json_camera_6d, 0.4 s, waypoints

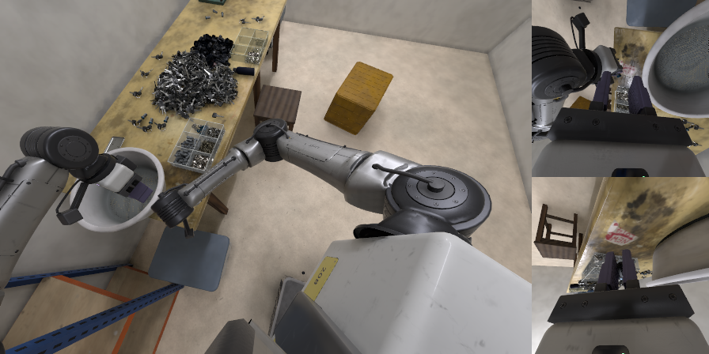R -269 67 611, -22 -6 97, -90 39 -18, 11. L -327 39 456, 19 53 83, -91 -23 35, 30. Camera 1422, 0 -36 -93
{"right": {"position": [-0.269, 0.067, 0.611], "rotation": [0.368, 0.918, 0.144, -0.903, 0.390, -0.179], "gripper": 0.011}, "left": {"position": [-0.327, 0.039, 0.456], "rotation": [-0.376, 0.818, -0.435, -0.907, -0.231, 0.351], "gripper": 0.030}}

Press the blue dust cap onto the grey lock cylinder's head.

{"right": {"position": [-0.254, 0.046, 0.641], "rotation": [0.274, 0.950, -0.150, -0.958, 0.255, -0.130], "gripper": 0.000}, "left": {"position": [-0.325, 0.052, 0.428], "rotation": [-0.355, 0.846, -0.397, -0.929, -0.271, 0.254], "gripper": 0.030}}
